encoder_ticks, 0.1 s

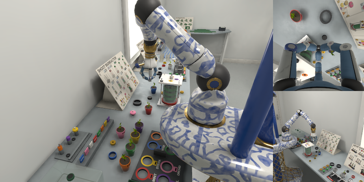R joints -11 45 -63 110 50 57 -16, 414 -252 170, 1 0 -100, 50 -86 0, 13, tips 0 -14 132, 12 7 132, -13 7 132. Torso joints 592. Base. Camera 60 607 602, 40 -78 -48, -89 -45 -2
1922,2565,1327,3301,2618,2699,1862,13,0,-14,132,12,7,132,-13,7,132,592,0,0,2048

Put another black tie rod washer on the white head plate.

1925,2512,1291,3264,2538,2756,1806,0,0,-10,130,6,3,128,-7,4,128,593,0,0,2048
